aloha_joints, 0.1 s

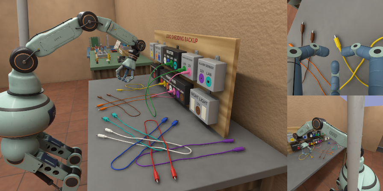R joints -15 48 65 -4 89 2, 464 122 64, -50 -17 -85, 82 20 -53, 27, tips 0 -21 133, 19 11 133, -19 11 132. Torso joints 223. Base. Camera 302 -1107 424, 22 91 -35, 97 -25 -4
[-0.261, 0.843, 1.138, -0.072, 1.555, 0.039, 0.19, 0.000, -0.021, 0.133, 0.019, 0.011, 0.133, -0.019, 0.011, 0.132, 0.223, 0.000, 0.000, 0.000]

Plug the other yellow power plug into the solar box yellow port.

[-0.191, 0.822, 1.176, 0.042, 1.507, 0.159, 0.19, 0.000, -0.021, 0.133, 0.019, 0.011, 0.133, -0.019, 0.011, 0.133, 0.223, 0.000, 0.000, 0.000]
